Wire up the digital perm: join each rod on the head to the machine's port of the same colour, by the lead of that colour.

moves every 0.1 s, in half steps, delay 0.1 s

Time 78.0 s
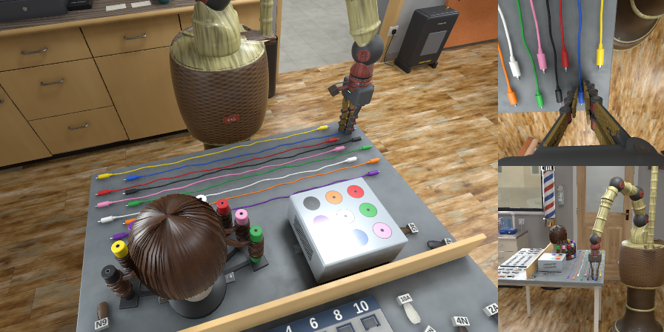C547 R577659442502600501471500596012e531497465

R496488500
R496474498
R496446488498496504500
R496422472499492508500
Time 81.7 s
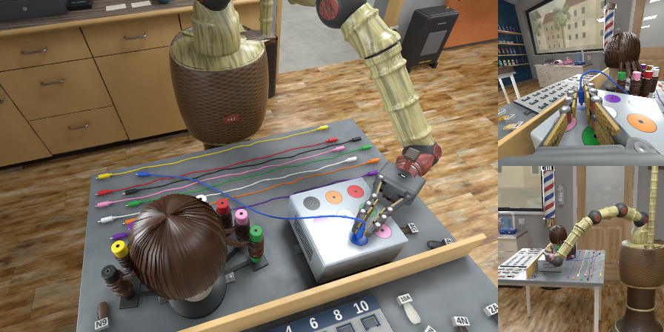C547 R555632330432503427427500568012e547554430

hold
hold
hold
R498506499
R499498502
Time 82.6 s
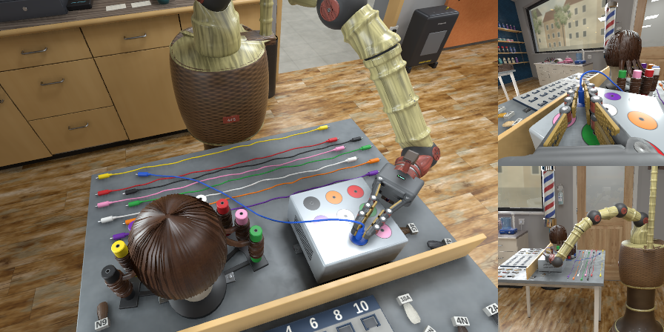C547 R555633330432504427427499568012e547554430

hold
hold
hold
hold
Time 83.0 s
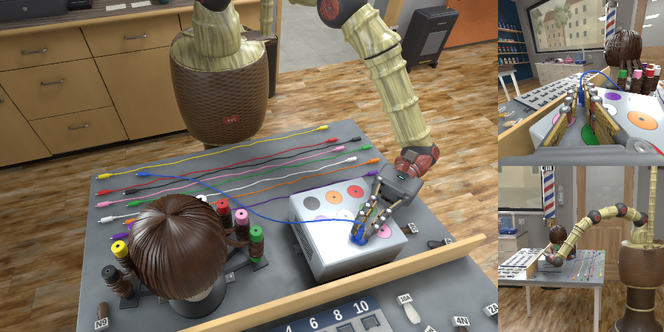C547 R555633330432504427427499568013e546554430

hold
hold
hold
R500496504
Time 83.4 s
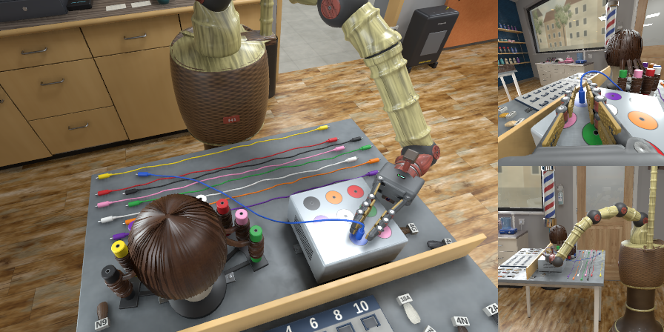C547 R555632330432504426426500568022e546553430

R508494512
R514482523501502498500
R516462535500504496500
R502438544501510487500
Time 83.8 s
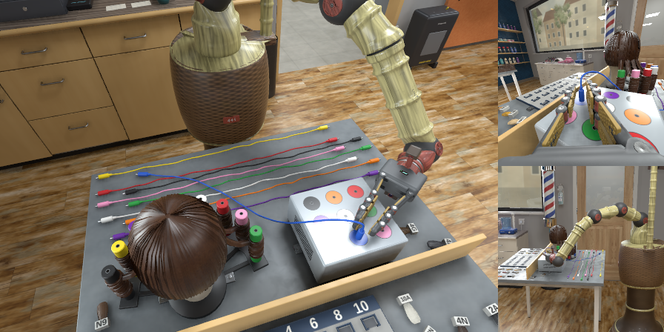C547 R557631333432505427427500568022e547552431

R476416548503520477500
R442410552503530467500
R409422558500542457500
R385442559497552449500
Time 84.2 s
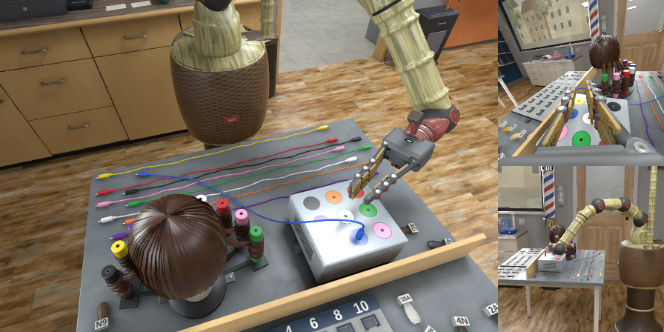C547 R551615343424518438439512578022e545533436

R373462556493562443500
R367480556488572439500
R366492553484578439500
R367500551479584442500
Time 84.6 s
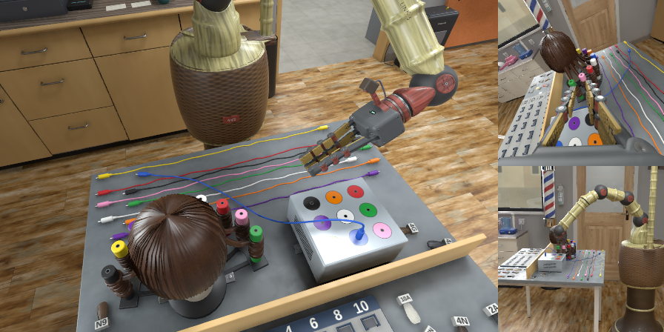C547 R525609355417548472488534593022e529510436

R370504548473588446500
R373508545468592450500
R379512543469594455500
R381516542467594460500
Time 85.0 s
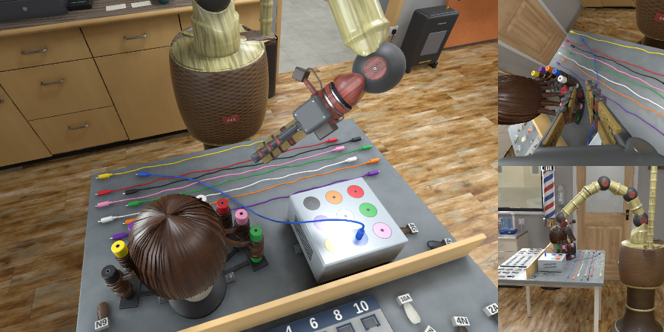C547 R499610365434575506557544569022e506495435

R381520542466596467500
R382522545466596471500
R383522543466596473500
R382526545466596477500
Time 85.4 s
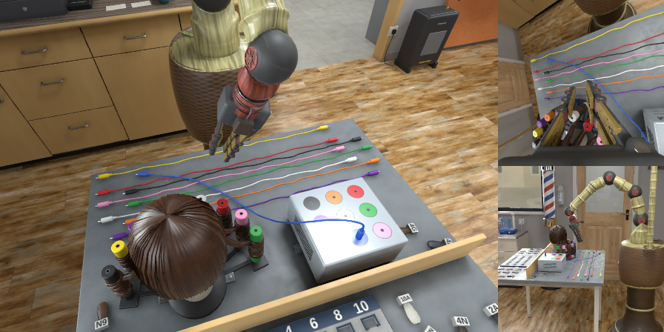C547 R475615374465591520594535504022e483485439

R377530547466596482500
R377534547469594485500
R376538549470592488500
R379542548475586492500
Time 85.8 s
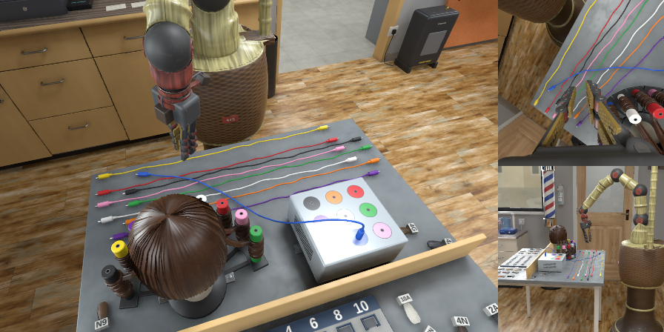C547 R449623384490599513575516435022e464480449

R382544547478574495500
R392544542484558498500
R407542538489540500500
R428540529493522501500
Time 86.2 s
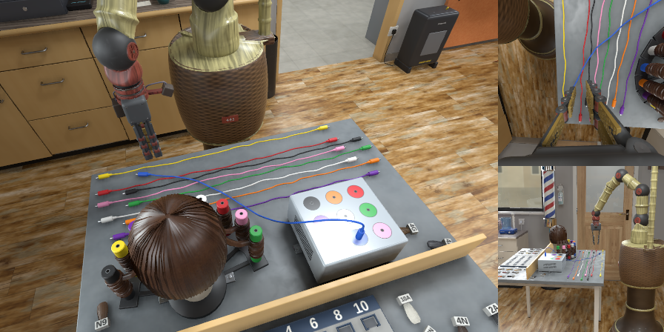C547 R425632393498600501534501406022e451480455

R448534522
R463528515
R477522510
R486514507
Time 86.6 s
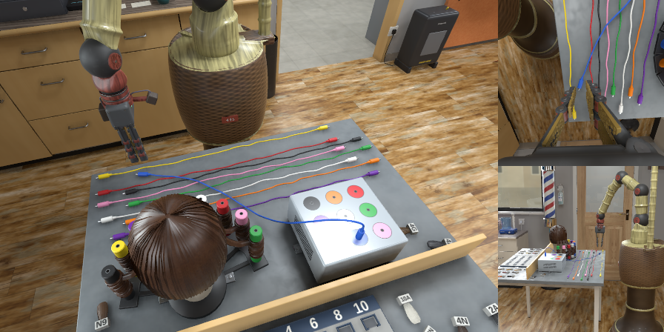C547 R415640397498600499527499404022e443484453

R494506504
R497500503
hold
hold
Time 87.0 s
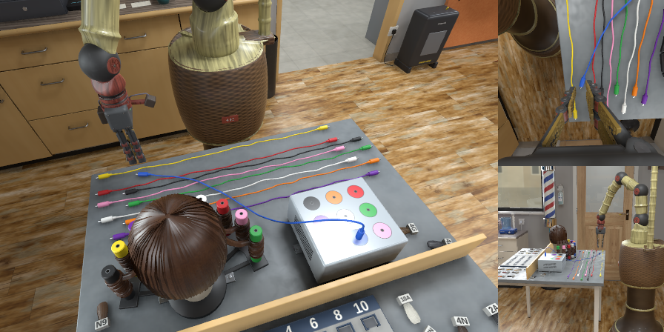C547 R413642398498600499528500404022e441485452

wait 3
R506498502
R507498503
hold
hold
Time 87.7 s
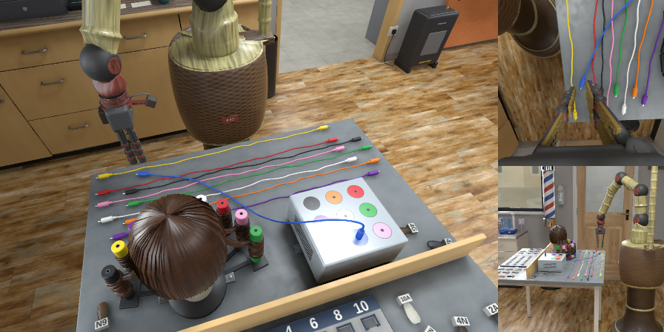C547 R414642398498600499528500404022e442485452

hold
R504512500500514500500
R510530497500530500500
R515548495500542500500
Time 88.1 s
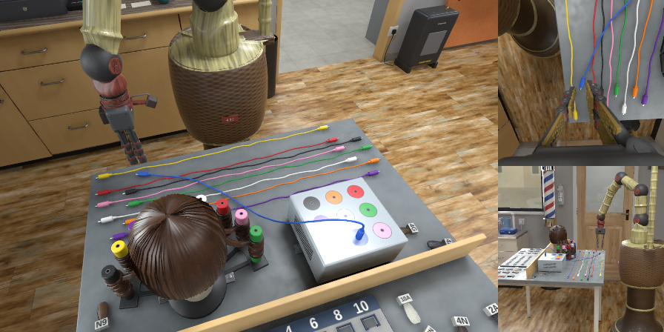C547 R414643398497600499525500403022e442486451

R514554493500544500500
R510548496500530500500
R504538500498514499500
R501524503
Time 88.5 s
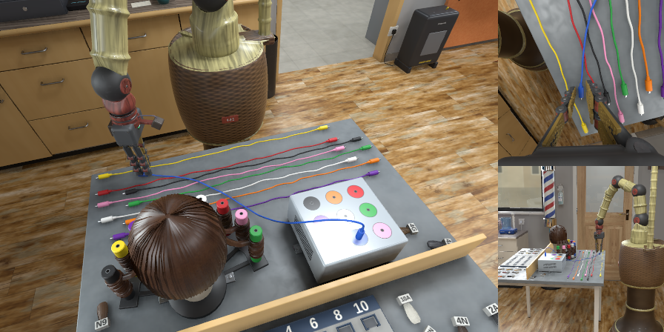C547 R416654397498600501498501400022e440493444

R500516504500500500478
R501508503
R502504501
hold
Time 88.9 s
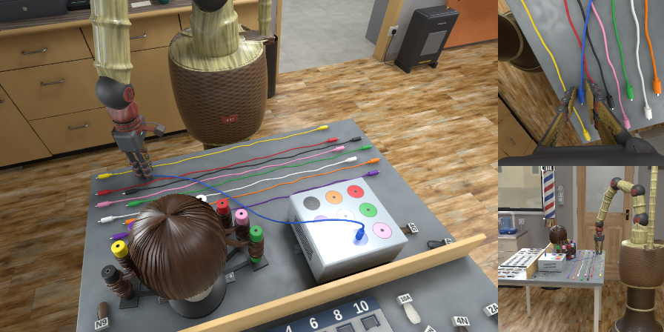C547 R416658397498600501496500400022e439496441

R501498503
hold
hold
hold
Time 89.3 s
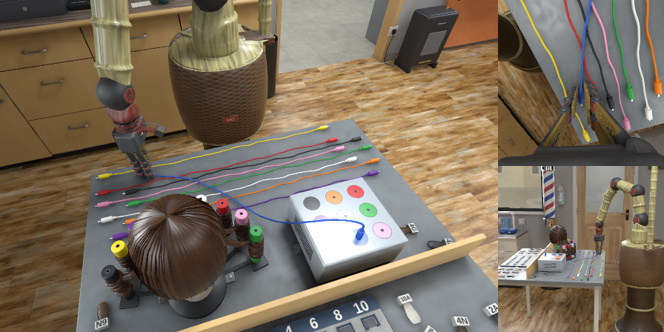C547 R416659396498600500496500400013e439497441

hold
R501488503
R502474501
R503448497504502495500
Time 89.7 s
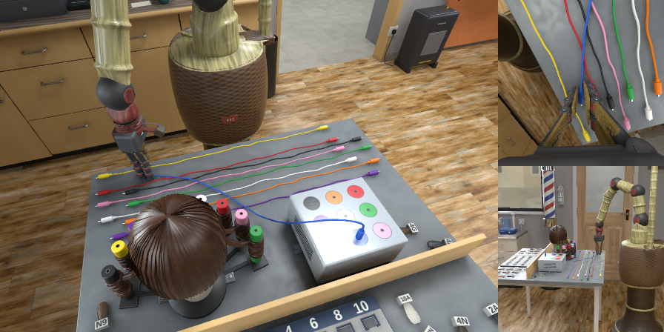C547 R416658397498600501496500400012e439496442

R506424490509506489500
R511402472517512475500
R520392456524516458500
R528394436528518438500
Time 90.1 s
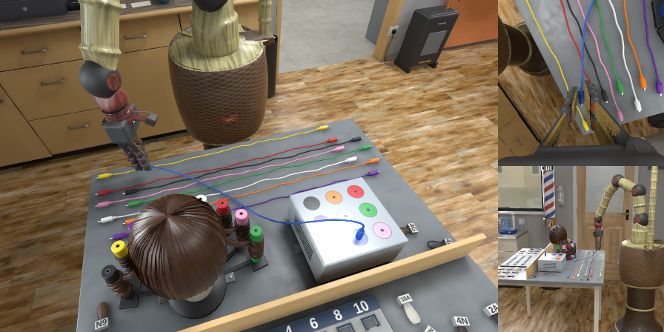C547 R418645394506600506492507401012e439490445

R536404424523518423500
R540416417511516409500
R545426417498516404500
R550438419484514403500
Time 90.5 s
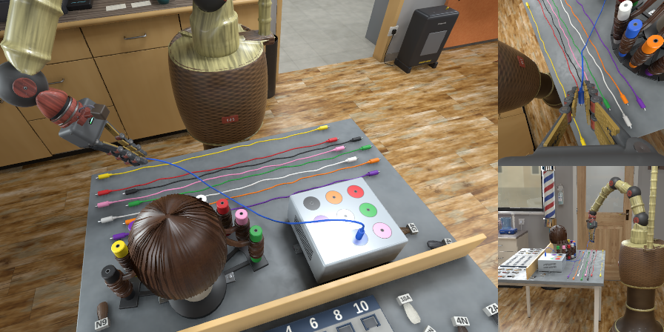C547 R424625379554582517489527404012e427497435

R557448418472512404500
R564462418465512412500
R567474420464512425500
R567490432469510444500
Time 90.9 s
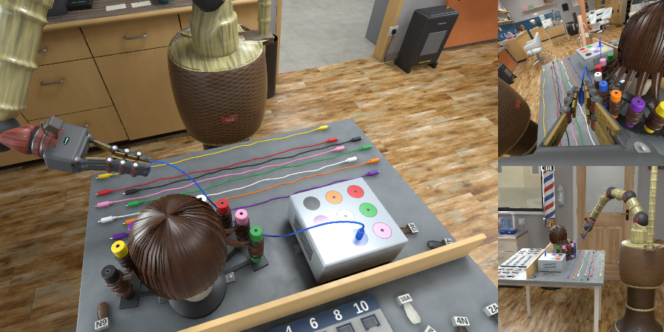C547 R435615361594534502497516401012e413519424

R561504447478508463500
R548512468487506479500
R533514483
R519508495
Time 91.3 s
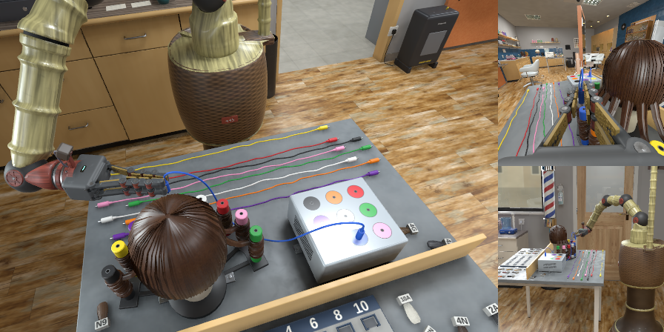C547 R447616349600505494494500400012e415534415

R509502499
R504500502500500500500
hold
hold
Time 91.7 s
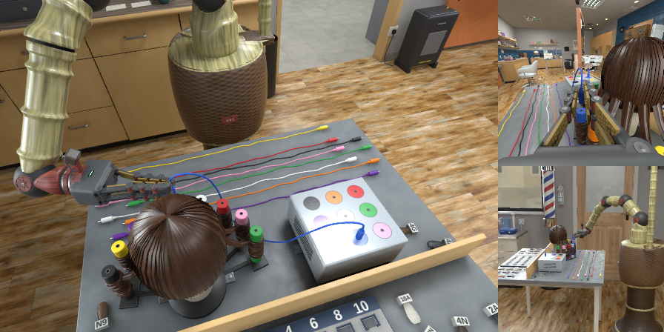C547 R449617348600504493493500400012e416536414

hold
hold
R503500503
R503506503
R506512502
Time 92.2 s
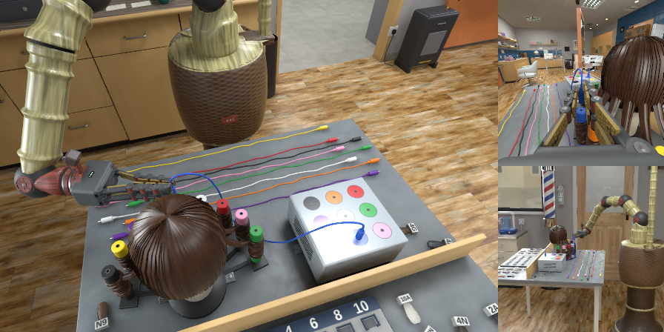C547 R449618348600504493493500400012e416536414

R506516502498500499500
R503516503
R501516503
R501516503
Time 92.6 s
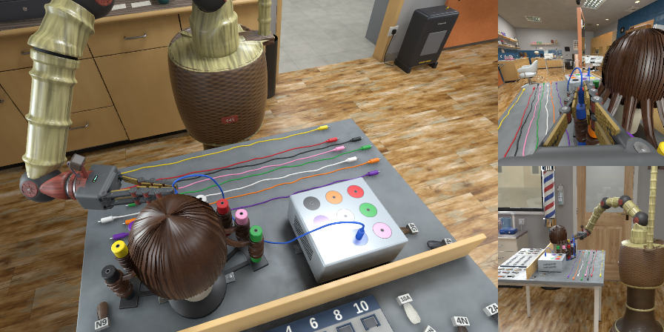C547 R450621348600504494494500400012e416539413

R501518503
R502520501
R502520501
hold
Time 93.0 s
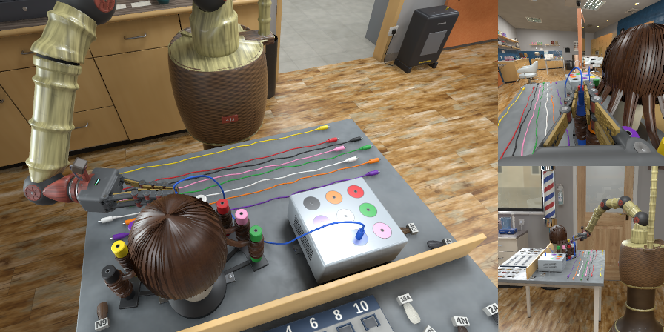C547 R450623348600502494494499400012e415542412

hold
hold
R502506501
R502498501
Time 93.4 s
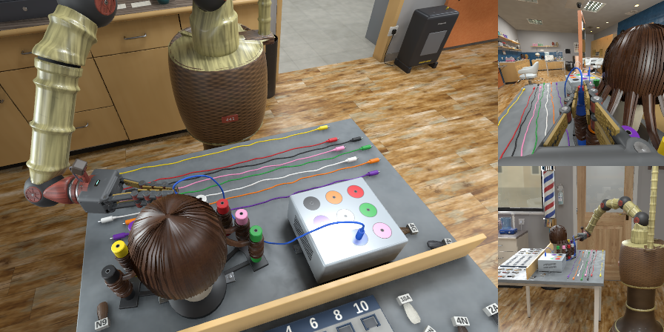C547 R450623348600501494494499400012e415544412

R502496501
R502494501
hold
hold
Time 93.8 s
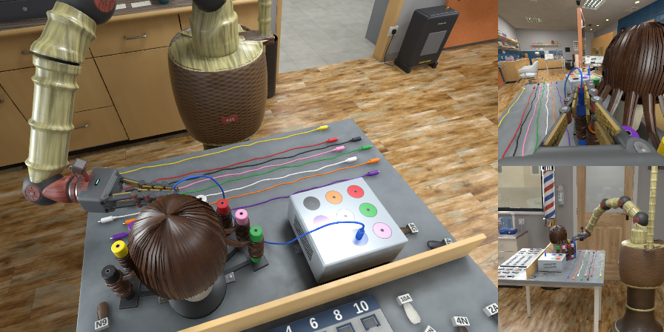C547 R450623348600503494494500400012e415542412

R501494503499502502510
hold
hold
hold
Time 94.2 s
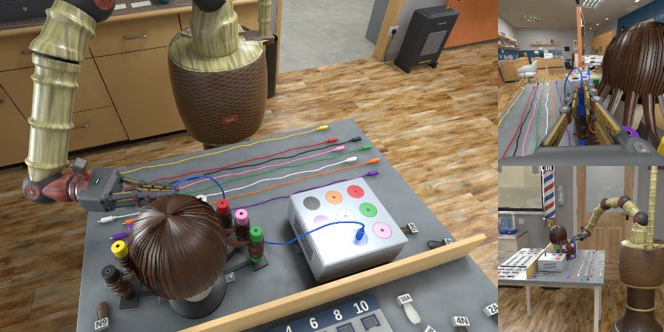C547 R450623348600504493493500400012e415541413

hold
hold
hold
hold
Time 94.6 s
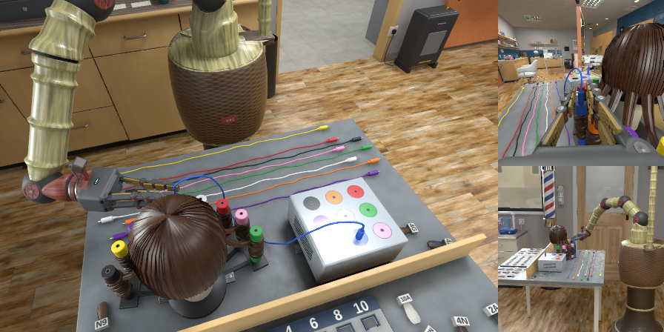C547 R450623348600504493493500400022e415540413

R497496503
R488494504
R477486504501498503500
R470470505503496508500
R465446505508492523500
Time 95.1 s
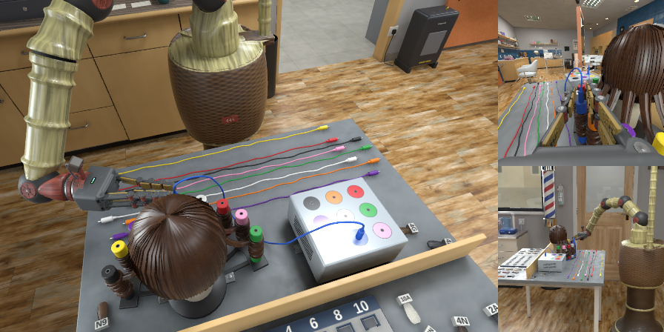C547 R447622348600505494494500400022e414540413

R467420506515486543500
R464418509517482563500
R455444514517478580500
R446486517511476589500
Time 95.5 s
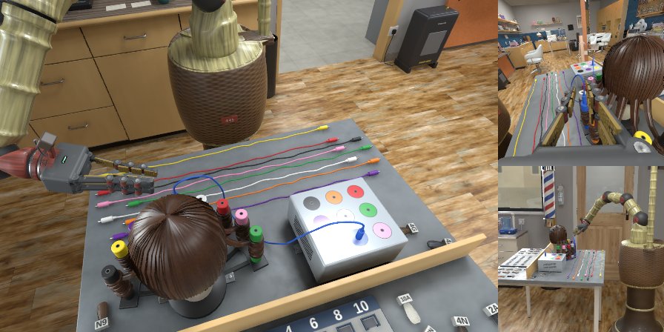C547 R440609349595531504501509400022e417522418

R443526518503476594500
R447558517492474594500
R451574519480472591500
R456582519472472584500
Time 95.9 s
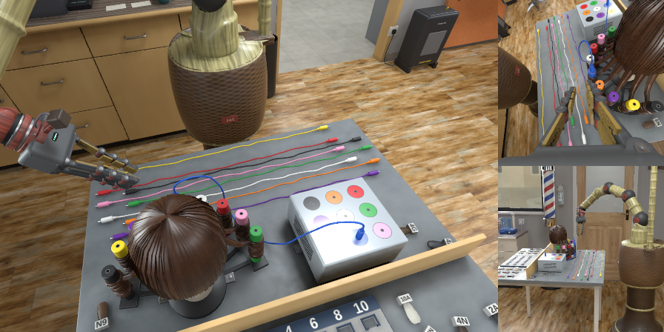C547 R428613352555581518509516402022e429504423

R460586518467472571500
R468580515469476554500
R478572512477482534500
R486556507487488521500
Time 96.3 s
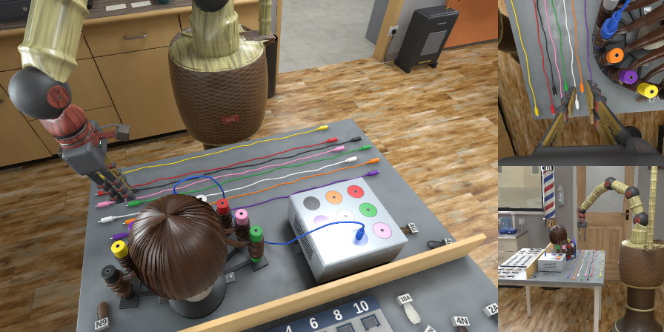C547 R419631355507600505522503403022e441495430

R491542505
R497524503497498503500
R498510504
hold
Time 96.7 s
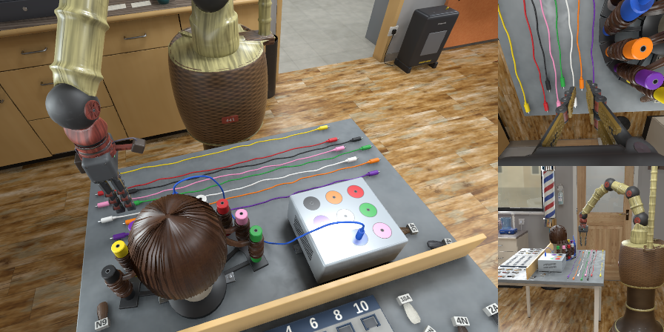C547 R417641356498600500527500404022e442498429

hold
Re502512496
hold
hold
